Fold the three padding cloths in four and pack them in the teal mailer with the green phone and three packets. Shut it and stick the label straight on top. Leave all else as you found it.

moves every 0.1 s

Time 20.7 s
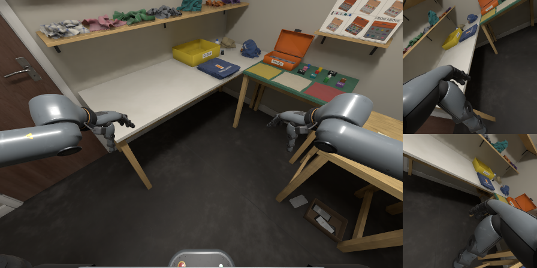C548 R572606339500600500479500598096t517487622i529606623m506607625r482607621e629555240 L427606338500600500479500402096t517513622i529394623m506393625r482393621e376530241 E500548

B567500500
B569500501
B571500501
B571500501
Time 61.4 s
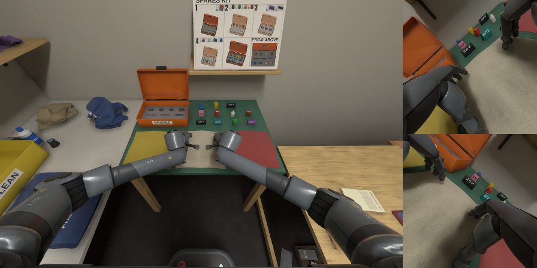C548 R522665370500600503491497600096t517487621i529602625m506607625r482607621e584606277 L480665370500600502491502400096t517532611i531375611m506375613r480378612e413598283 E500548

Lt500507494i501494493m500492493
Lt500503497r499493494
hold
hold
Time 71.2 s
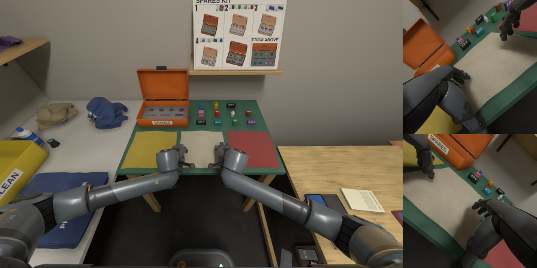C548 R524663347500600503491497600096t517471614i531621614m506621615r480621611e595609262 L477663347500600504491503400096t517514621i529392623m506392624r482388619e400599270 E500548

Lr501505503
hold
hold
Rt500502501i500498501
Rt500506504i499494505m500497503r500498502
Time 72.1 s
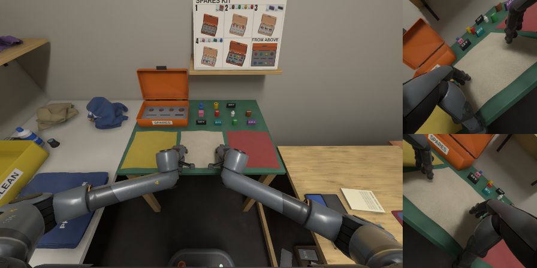C548 R524663347500600503491497600096t517485621i529607623m506609624r482612619e595609262 L477663347500600504491503400096t517513622i529394623m506393624r482393621e400599270 E500548

Ri500499501r501493503
hold
Rt500508502i499495501m500497500r500496501 Lt500493502i500502501m500502500r500502500
Rt500513502i499488502m500492501r501492501 Lt500486502i499507501m500508500r501507500
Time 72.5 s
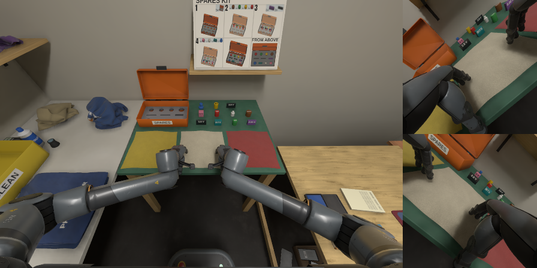C548 R524663347500600503491497600096t517491623i529603624m506606624r482606621e595609262 L477663347500600504491504400096t517509623i529395624m506394624r482394622e400599270 E500548

Rt500517501i499488501m500487500r501487500 Lt500483501i499511501m500513500r501512500
Rt500513500i499488500m500487500r501488500 Lt500487500i499511500m500513500r501510499
Rt500511500i499489500m500488500r501489500 Lt500489500i499512500m500512500r501510499
Ri499489500m500488500r501488500 Li499512500m500512500r501511500
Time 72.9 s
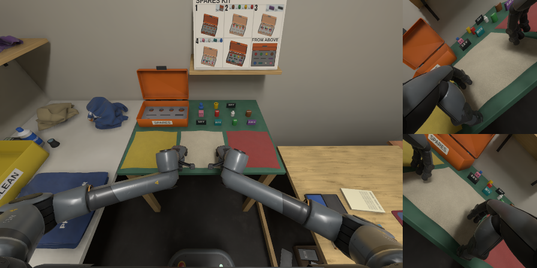C548 R524663347500600503491497600065t517508624i527587625m506590624r483591621e595609262 L477663347500600504491503400065t517492624i527410625m506410624r483408621e400599270 E500548

Rt500506500i500495500m500489500r501489500 Lt500495500i500502500m500501500
Ri500496500m500495500r500495500 Lt500487499i500504500m500502500r501507500
Rt500501500i500499500m500501500r500497500 Lt500498500i500504500m500504500r500502500
Rt500506500i500496500m500499500 Lm500505500r500504500
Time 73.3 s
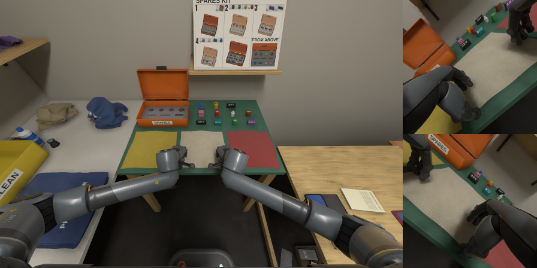C548 R524663347500600503491497600055t517512624i527582625m506584624r484582621e595609262 L477663347500600504491503400052t517484624i527417625m506416624r484416621e400599270 E500548

Rt499500500i500499500m500499500 Li500504500m500505500
Rt500505500i500497500m500497500 Lt500493499i500504500m500501500
R500501500t500498500i500501500e502498502 L499500500t500501500i500501500m500501500
Rm500499500 Lm500501500
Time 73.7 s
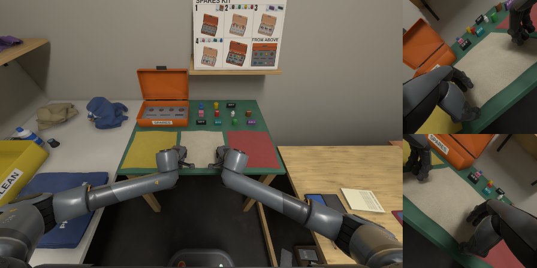C548 R524664347500600503491497600050t517514624i527580625m506581624r484582621e595609262 L476663347500600504491504400049t517484623i527420625m506418624r484419621e400599270 E500548

Ri500501500
L500501500
hold
R500500500
hold
L499500500
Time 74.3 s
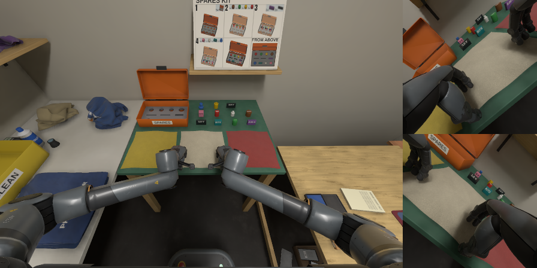C548 R524664347500600503491497600052t517513624i527581625m506581624r484582621e595609262 L476664347500600504491503400052t517487624i527419625m506419624r484419621e400599270 E500548

hold
hold
R500501500
L500501500
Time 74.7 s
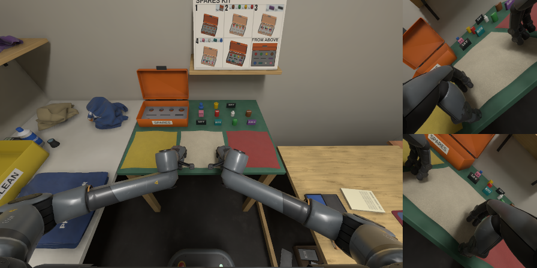C548 R524664347500600503491497600052t517513624i527581625m506581624r484582621e595609262 L476664347500600504491504400052t517487624i527419625m506419624r484419621e400599270 E500548

hold
hold
L499500500
hold
hold
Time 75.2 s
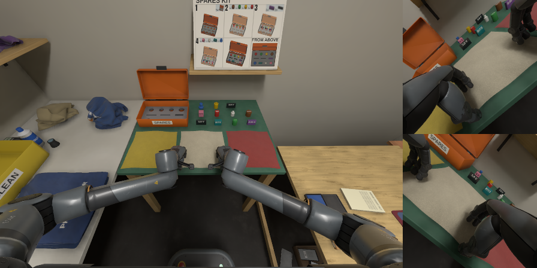C548 R524664347500600503491497600052t517513624i527581625m506581624r484582621e595609262 L476664347500600504491503400052t517487624i527419625m506419624r484419621e400599270 E500548

hold
R500502500 L500501500
R500504500 L500503500
R500504500 L500504499
R500504500 L500504499
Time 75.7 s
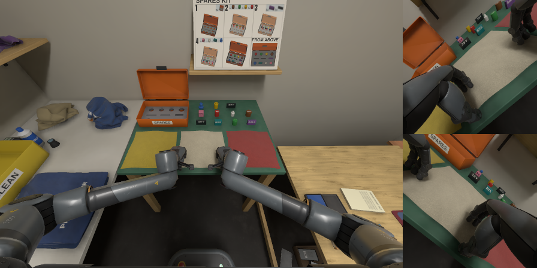C548 R524665347500600503491497600052t517513624i527581625m506581624r484582621e595609262 L476665347500600503491503400052t517487624i527419625m506419624r484419621e400599270 E500548

R500504500 L500504500
R500504500 L500504500
L500504500
hold
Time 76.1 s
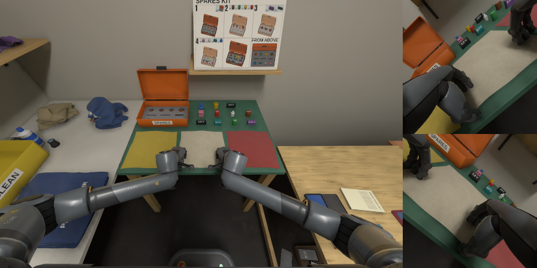C548 R524666347500600503491497600052t517513624i527581625m506581624r484582621e594610262 L476666347500600503491503400052t517488624i527419625m506419624r484419621e401600270 E500548

hold
Rt500502500i500499500r500498500 Lt500497500i500501500r500502500
Rt500506500i500497500m500498500 Lt501493500i500504500m500502500
Rt501512499i500494499m500497499r500497500 Lt501488499i500506500m500503500r500503500
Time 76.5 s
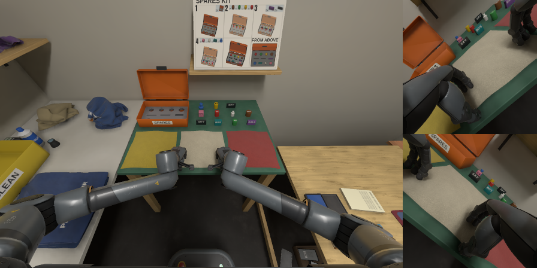C548 R524666347500600503491497600050t517513624i526579625m506580624r484580621e594610263 L476666347500600503491503400050t516487624i526422625m506420624r484420621e401600270 E500548

Rt501519497i499490498m500495499 Lt502480497i499510499m500506499
Rt501519497i499491499m500494499r500498500 Lt502480497i499509499m500506499
R500502502t500494501i500503501m500500501 Lt500503500i500497500m500500501
Rt499487502 Lt499511502m500498501
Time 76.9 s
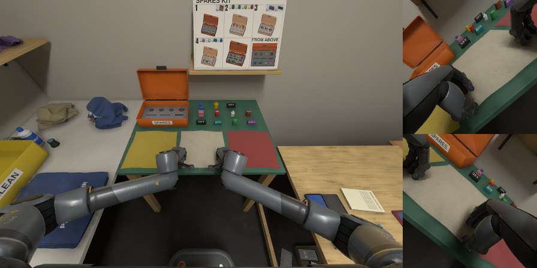C548 R524666347500600503491497600032t518527622i526574624m506576624r485578621e594610262 L476666347500600503491503400032t517474622i526427624m506424625r485422621e401600270 E500548

Rt499484502 L500502501t499515502
Rt499487501 Lt499514502
Rt499488501 Lt499514501
Rt499491501i500498500m500498500r500498500 Lt499511501i500501500m500501500r500502500
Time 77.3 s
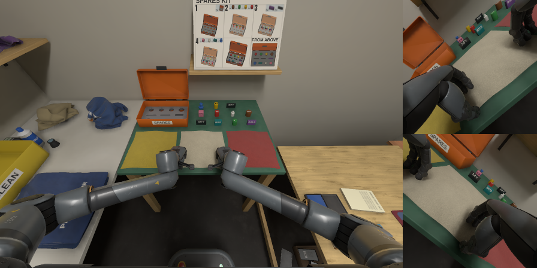C548 R524666347500600503491497600044t517517623i526578625m506578625r485578621e594610262 L476665348500600504491504400043t517482624i526423624m506423625r485422621e401600270 E500548

hold
Rt500499500i500499500m500499500r500497500 Lt500501500i500501500r500503500
Rt500506500i500497500m500499500 Lt500495499i500502500m500502499
Rt501512498i500494499m500498499 Lt501488498i500505499m500503499r500502500
Rt501516497i499492498m500496499 Lt501484497i499508499m500505499
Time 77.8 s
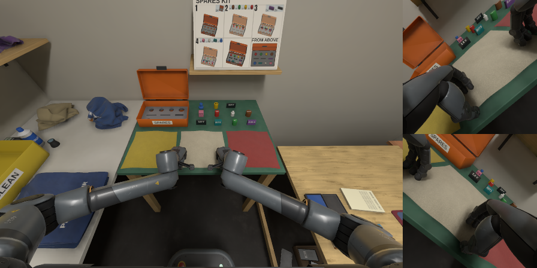C548 R524666347500600503491497600039t516519623i526573625m506576624r485575621e594610263 L476666347500600503491503400039t517480623i526426624m506425624r485425621e401600270 E500548

Rt501514498m500496499
Rt500493502i500504501m500500501 Lt500505501i500498501m500499501
Rt499487503 Lt500512502m500498501
Ri500503501m500500501r500498500 Lt500513503i500497501m500500501r500502500
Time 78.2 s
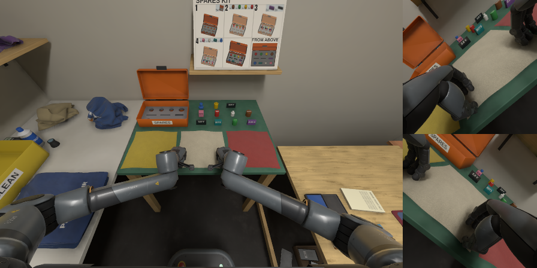C548 R524666347500600503491497600031t517526623i526573625m506574625r485575621e594610262 L476666347500600504491504400029t517473622i526428625m506426625r485426621e401600270 E500548

Rt499489501 L500502499t499512502m500501500
Rt500498500r500497500 Lt499504501i500501500r500503500
Ri500498500m500498500 Lt500497499i500504499m500502499
Ri500499500m500499500r500497500 L500503499t500491498i500506499m500503499r500503500
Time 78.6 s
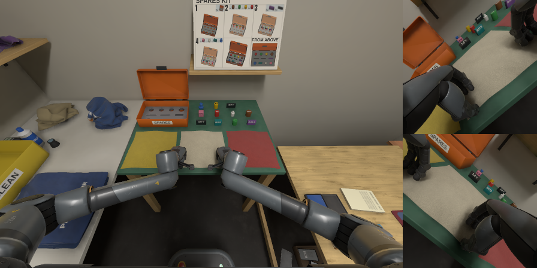C548 R524666347500600503491497600033t517523623i526572625m506572625r485572621e594610262 L476666347500600504491504400032t517476623i526428625m506428624r485428621e401600270 E500548

R500502500t500504499i500497499m500498499 Lt501485497i499509498m500504499
Rt501511498i500494499m500497499r500498500 Lt501483496i499508498m500504499
Rt501516497i499492499m500495499 Li500506499m500504500
Rt501514497m500496499 Lt499512503i500495502m500500501
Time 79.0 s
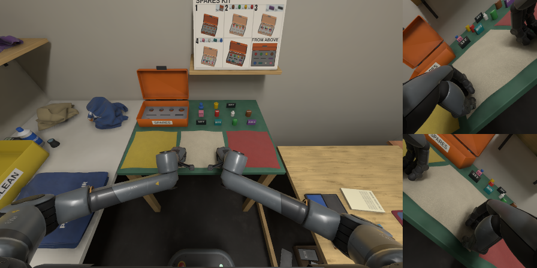C548 R524667347500600503491497600020t518532622i525566624m506569624r485569621e594610262 L476666347500600503491503400008t518460619i525438622m506432623r485430621e401600270 E500548

Rt499492502i500503501m500500501
Rt499487503 Li501492502m500497501
Lt499510502i500497500m500499500
Rt499492501 Lt499509502i500499500
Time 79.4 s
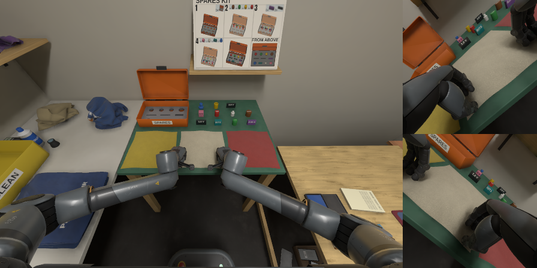C548 R524666347500600503491497600023t517529623i525569625m506569625r485569621e594610262 L476666348500600504491504400024t517471623i526431625m506431624r485431621e401600270 E500548

Rt499495501i500499500m500499500r500498500 Lt500505501i500502500m500502500r500502500
Rt499495501
Rt500498501i500499500r500497500 Lt500502501i500501500m500499500r500503500
Rt500503499i500498499m500498499 Lt500497500i500502500m500501500
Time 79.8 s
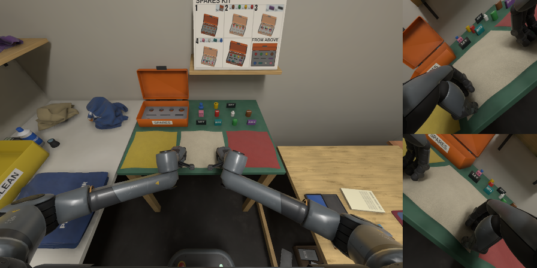C548 R524666347500600503491497600024t517528623i525568625m506568625r486568621e594610262 L476666348500600504491504400023t517472623i525432625m506432624r486432621e401600270 E500548

Rt501509498i500495499m500497499 Lt500492498i500505498m500502499
Rt501513497i499493499m500496499 Lt501487497i499508498m500504499
Ri500494499m500497499 L499502501t501489497
Rm500497499 Lt501494499i500503500
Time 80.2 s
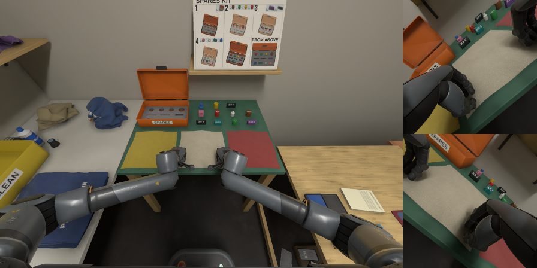C548 R524667347500600503491497600008t518539621i525561623m506564624r486566621e594610262 L476666347500600503491503400008t518461621i525439623m506435624r486434621e401600270 E500548

Rt499489503i500504501m500502501 Lt499512503i500495502m500500501
Rt499489503i500503501m500501501r500498500 Lt499512504i500496502m500501501r500502500
R500500500i500503501 Lt499506502i500498501m500499501
Rt499494502 Lt499506501i500499500m500501500
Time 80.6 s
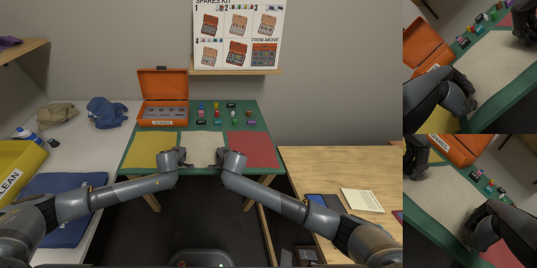C548 R524666347500600503491497600015t517532623i525564624m506565624r486564621e594610262 L476666348500600504491504400015t517467623i525437625m506435624r486435621e401600270 E500548

Lt499506501
Rt499495501 Li500499500
Rt499495501 Lt499507501
Rt499494501
Rt500497501i500499500m500498500r500499500 Lt499503501i500502500m500502500r500502500
Rt500501500i500499500m500500501 Lt500498500m500501500
Rt500505499i500497500m500499500r500499500 Lt501493499i500504499m500502500r500501500
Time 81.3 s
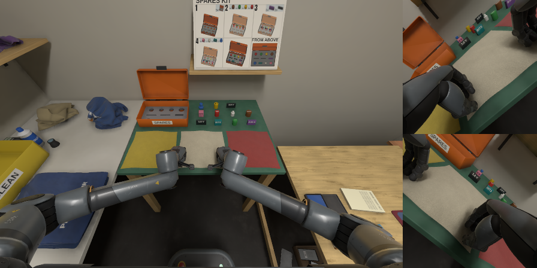C548 R524666347500600503491497600015t517532623i525563624m506564624r486563621e594610262 L476666348500600504491504400015t517469623i525437625m506437624r486437621e401600270 E500548

Rt501510497i500495499m500498499 Lt501487497i499507498m500503499
Rm500497499r500498500 Lt501491498i500504499m500502499r500501500
Rt501509497i500495498m500497499 Lt501492498i500504499m500503499
Ri500497499 Lt500497499
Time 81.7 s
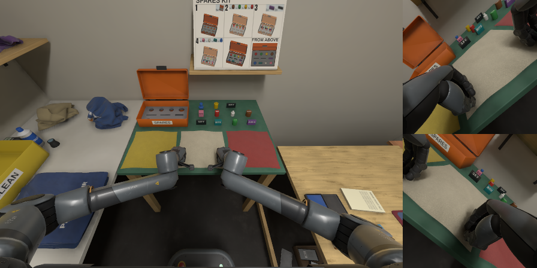C548 R524667347500600503491497600002t518542620i525558623m506561624r486562621e594610262 L476666347500600503491503400001t518459621i524442623m506440623r486438621e401600270 E500548

R500500500t500503500 Lt499509503i500497502m500499501r500501500
Rt499489504i500504502m500501501r500498500 Lt499509503i500497502m500500501r500502500
Rt499493503i500503502m500501501 Lt500505502i500497501m500499501
Rt499492503m500500501 Lt500497499i500503499m500502500
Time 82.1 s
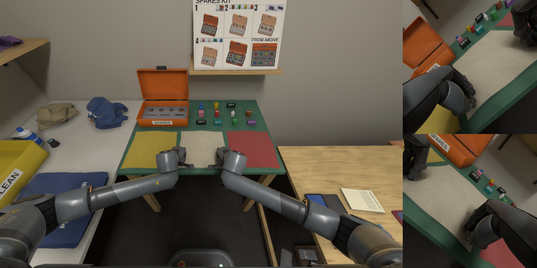C548 R524667347500600504491496600005t518539622i525560624m506561624r486560621e594610262 L476666348500600504491504400006t517462622i525440625m506440624r486440621e401600270 E500548

Rt500499501 L500502499t500505501i500501500m500501500
Rt500504499i500497499m500498499r500499500 Lt500503501i500501500m500502500r500502500
Rt500508498i500494498m500497499 L500502500t500501501m500499500
Rm500497499r500497500 Lt500496499i500502499m500501499r500503500
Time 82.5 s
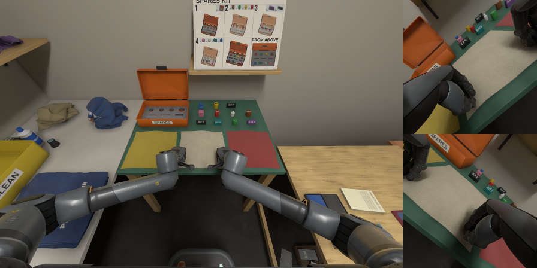C548 R524667347500600503491497600000t517541622i524557624m506560624r486559621e594610262 L476666348500600504491504400004t517462622i525442624m506441624r486441621e401600270 E500548

Rt501510496i500494498m500497499r500498500 Lt501490497i500506498m500503499
Rt501506498i500496499 Lt502487495i499507497m500504498
Rt500497501i500500501m500501501 Lt502488496i500506498
Rt500491503i500503502 Lt501495498i500503499m500501500
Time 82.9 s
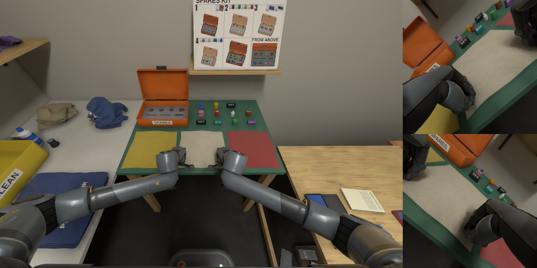C548 R524667347500600503491497600000t517545621i524556623m506557623r487557621e594610262 L476666347500600504491504400000t517455620i524445623m506444622r487443621e401600270 E500548

Rt500496501i500502500 Lt501495498i500504499
Rt501502500i500499500m500499500 Lt500508503i500496502m500496502
Rt500504499i500497499 Lt500502501i500499500m500498501
Rt501507498i500496499m500498499r500496500 Lt501496499i500502499m500501500r500503500
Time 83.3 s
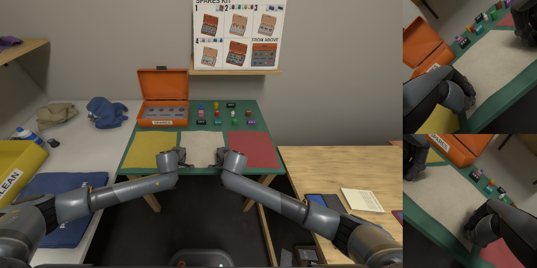C548 R524667347500600503491497600000t517542622i524556624m506558624r487557621e594610262 L476666347500600504491504401000t517458622i524444624m506442624r487443621e401600270 E500548

Rt502514494i499492497m500496498 Lt502485494i499509497m500505498
Rt503522489i499488494m500493497 Lt503478490i499512495m500507497
Li499512495r500502500
R500501500t500493503i500501501m500502502r500498500
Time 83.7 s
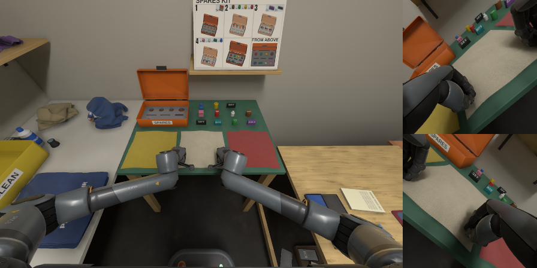C548 R524667347500600503491497600000t516548620i524555623m506554623r487553621e594610262 L476666347500600504491504400000t516453620i524445623m506446623r487446621e401600270 E500548

Rt500495503i500499501m500499502 Lt501505504i500501502m500502502r500502500
Rm500498501 Lt501505503
Ri500496500m500496500 Li500502501m500503501
Rt501503499i500497499m500498499 Lt501494498i500505498m500502499
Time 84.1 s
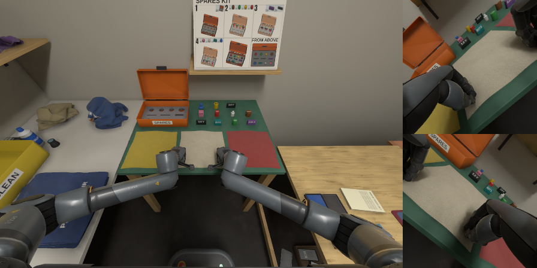C548 R524667347500600504491496600000t516543623i524554625m506553625r487552621e594610262 L476666348500600504491504401000t516457623i524446625m506447625r487448621e401600270 E500548

Rt502514495i499491497m500496498 Lt503483493i499511495m500505497
Rt504524489i499485493m500493496 Lt504474488i499516493m500507496
Rt504525488i499485493m500492496 Lt504474487i499516493m500507496
R500499501 L500499501
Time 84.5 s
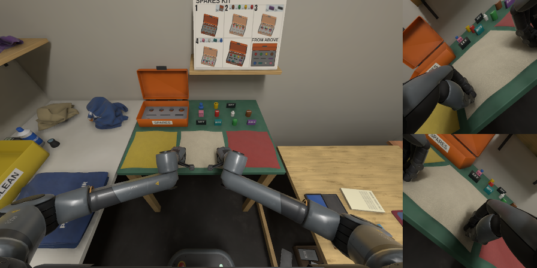C548 R524667347500600503491497600000t516547622i524554624m506553624r487552621e594610262 L476666347500600504491504400000t515453622i524447625m506448624r487448621e401600270 E500548

R500495500i499485493 L499496501t505476488
R500492500 L500493501
R500491500 L500492500
R501491500 L500492500
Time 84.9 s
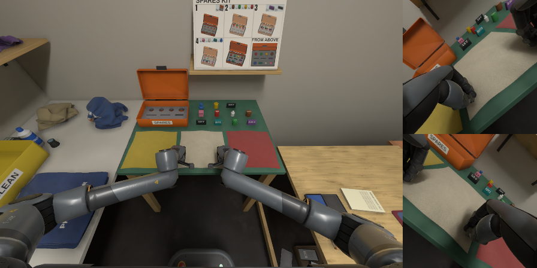C548 R524663347500600503491497600000t515547622i524554624m506553624r487552621e595609262 L476663347500600504491504400000t515453622i524447625m506447624r487448621e400599270 E500548

R500492500 L500492500m500508496e497495503
R500492500t504515493i499489495m500494497 L500493500t505480490i499514493m500507496e497495503
R500493500t502507497i499494498m500497499 L500494500t503488494i499509496m500504498
Rt501499500i500499500m500499500 L500495500t502496497i500504498m500501499
